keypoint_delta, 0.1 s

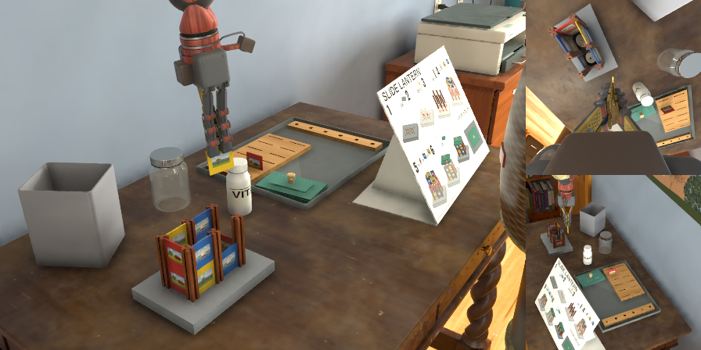R -94 402 922, 8 100 6, -48 -1 88, 2. Base. Camera 629, -1 45 89, 100 3 0

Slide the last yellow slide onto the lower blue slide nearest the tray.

R504500451501500509500500498 B500500500
